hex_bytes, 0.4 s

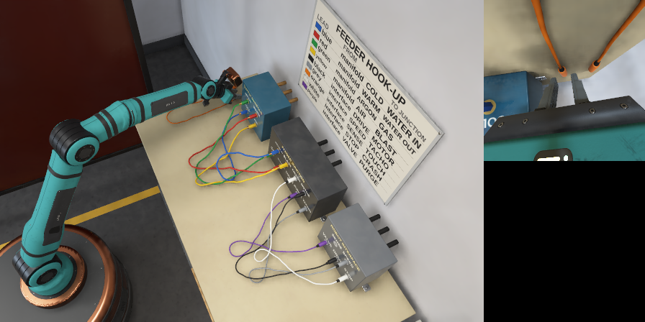R 13 1320 1175, 62 65 45, -59 0 81, 26. Camera 1352, 2 85 53, 100 -3 0

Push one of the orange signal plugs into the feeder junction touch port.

845807832800800800C2E
